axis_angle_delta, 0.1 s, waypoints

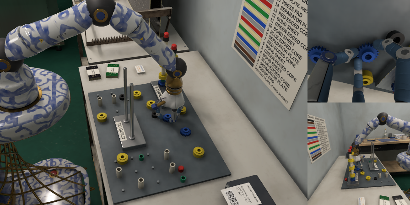R 611 -56 27, 0 0 -100, 7 100 0, 28, tips 0 -9 145, 34 18 146, -16 8 146. Base. Camera 313 -898 913, 19 72 -67, 97 -22 4

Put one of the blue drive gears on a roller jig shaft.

position: -0.3 -0.2 3.6; rotation: 0.31 -0.93 0.21 0.1; gripper: 1.3; thumb: 0.0 0.7 -0.4; index: -1.5 -0.7 -0.4; middle: 1.2 -0.3 -0.6
base: 0.0 0.1 0.0
